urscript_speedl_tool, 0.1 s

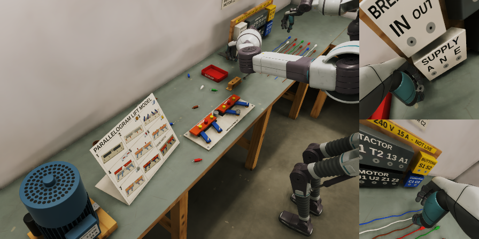R 797 932 2059, 0 100 0, -21 0 98, 38, tips 21 28 154, 34 87 154, 9 87 154. L 381 1042 1813, -1 100 -1, 76 0 -65, 17, tips 20 -38 153, 34 -77 155, 9 -72 154. Base. Camera 1085, 0 67 74, 100 0 0

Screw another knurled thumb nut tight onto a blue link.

speedl(in_tool([0.000, 0.000, 0.000, 0.00, 0.00, 0.00]), a=5) # right
rq_move(173) # right
set_thumb([0.000, 0.000, 0.000]) # right
set_index([0.000, 0.000, 0.000]) # right
set_middle([0.000, 0.000, 0.000]) # right
speedl(in_tool([-0.127, 0.059, -0.103, 0.00, 0.00, 0.00]), a=5) # left
rq_move(251) # left
set_thumb([0.000, 0.000, 0.000]) # left
set_index([0.000, 0.000, 0.000]) # left
set_middle([0.000, 0.000, 0.000]) # left
set_base([0.000, 0.000, 0.00])
